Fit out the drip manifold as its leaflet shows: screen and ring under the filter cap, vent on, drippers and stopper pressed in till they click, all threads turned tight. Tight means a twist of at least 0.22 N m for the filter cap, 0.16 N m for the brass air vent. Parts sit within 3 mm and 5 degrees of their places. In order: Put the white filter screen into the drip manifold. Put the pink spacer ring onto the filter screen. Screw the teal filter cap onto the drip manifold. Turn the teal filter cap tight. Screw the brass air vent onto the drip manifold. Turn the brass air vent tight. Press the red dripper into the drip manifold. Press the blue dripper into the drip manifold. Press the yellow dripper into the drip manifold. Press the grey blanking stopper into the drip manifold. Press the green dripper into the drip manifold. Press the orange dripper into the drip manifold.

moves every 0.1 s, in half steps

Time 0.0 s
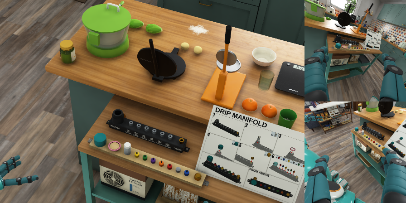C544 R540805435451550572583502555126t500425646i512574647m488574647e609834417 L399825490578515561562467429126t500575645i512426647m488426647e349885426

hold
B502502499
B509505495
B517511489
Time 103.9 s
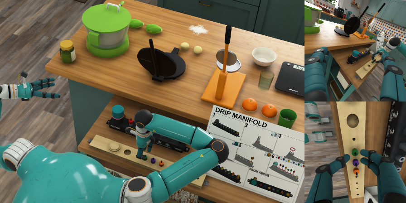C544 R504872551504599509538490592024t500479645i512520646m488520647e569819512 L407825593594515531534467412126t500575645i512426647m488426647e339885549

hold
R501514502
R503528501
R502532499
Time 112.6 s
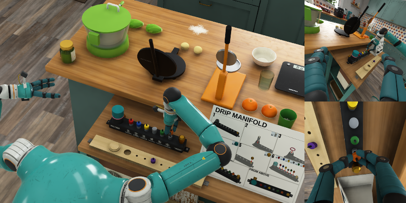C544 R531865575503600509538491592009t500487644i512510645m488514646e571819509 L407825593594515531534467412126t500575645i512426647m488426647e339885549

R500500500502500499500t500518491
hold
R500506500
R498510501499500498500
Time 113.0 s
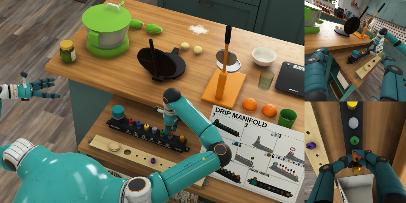C544 R531866575504599509538490592009t500486644i512511646m488515646e571819509 L407825593594515531534467412126t500575645i512426647m488426647e339885549

R497514499
R500514500
R502516499
R500516500
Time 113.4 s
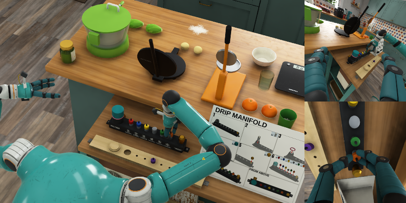C544 R531869575505599509538490592009t500486644i512511646m488515646e571820509 L407825593594515531534467412126t500575645i512426647m488426647e339885549

R500518500
R500518500
R500524500t500521489i500486493m500481491
R500528500t500524487i500483492m500478490
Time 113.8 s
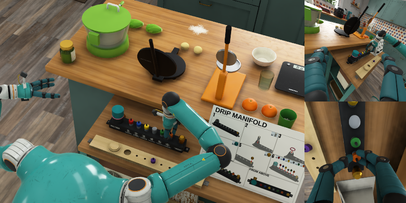C544 R531870575505599510538489592009t500487644i512510645m488514646e571821509 L407825593594515531534467412126t500575645i512426647m488426647e339885549

R500526500t500527485i500480490
Rt500526485
R500516500
R500506500
R500498500e498488501
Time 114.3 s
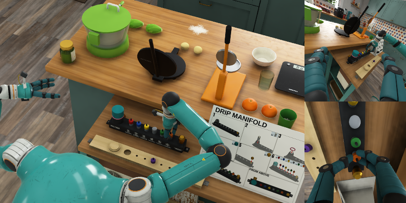C544 R531870575505599510538489592008t500487643i512510645m488515645e571821509 L407825593594515531534467412126t500575645i512426647m488426647e339885549

R500494500e498490501
R500492500t500524487i500481491m500479491
hold
Rt500526485i500479490m500477490
hold
R500494500t500520490i500484493m500483493
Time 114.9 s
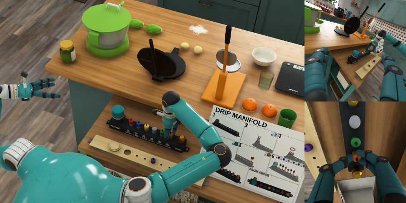C544 R531870575505599509538490592009t500486644i512511646m488515646e571820509 L407825593594515531534467412126t500575645i512426647m488426647e339885549

R500496500t500507497i500495498m500494498
R500500500t500499500i500501500m500501500
Rt500498500i500502500m500502500
R500496500t500497500i500503500m500504500
R500478500i500503500
R497456499t500498499i500503499m500503499
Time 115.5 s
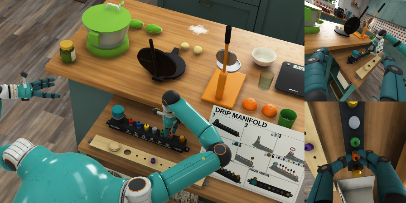C544 R531868575505599509538490592016t500483644i512514646m488518646e571819509 L407825593594515531534467412126t500575645i512426647m488426647e339885549

R484440498507500501500t500488500i500514500m500511500
R465436496514500502500t500482501i500520501m500516501
R443440495526500504500i500519501
R426448496533500505500t500490501
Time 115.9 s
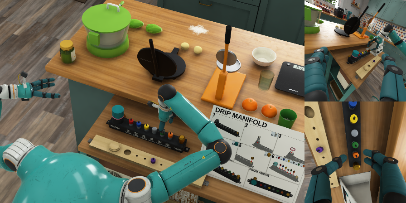C544 R523854575503598521538480590046t500468645i512530646m488531647e570814509 L407825593594515531534467412126t500575645i512426647m488426647e339885549

R419452495536498506500m500504500
R417454496536498506500e490476507
R417454496536498506500t500499500
R420456497536498506500
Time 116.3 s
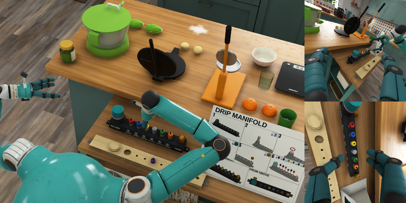C544 R505843575499588547538457582054t500464645i512535646m488535647e568810510 L407825593594515531534467412126t500575645i512426647m488426647e339885549

R435464496528498505500
R455474498520498504500
R476486500511500504500
R493496499
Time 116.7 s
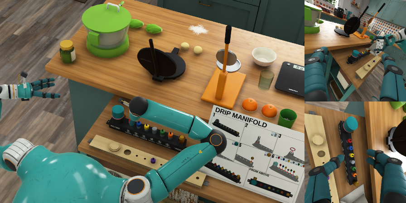C544 R494837574496580560540446574055t500464645i512535646m488535647e565808514 L407825593594515531534467412126t500575645i512426647m488426647e339885549

R500500500500500500500
hold
hold
hold
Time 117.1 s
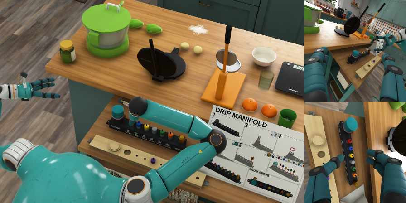C544 R494837574496580561540446574055t500464645i512535646m488535647e565808514 L407825593594515531534467412126t500575645i512426647m488426647e339885549

hold
hold
hold
hold
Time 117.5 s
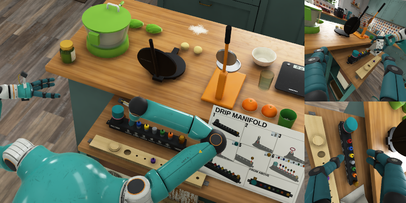C544 R494837574496580560540446574055t500464645i512535646m488535647e565808514 L407825593594515531534467412126t500575645i512426647m488426647e339885549

done
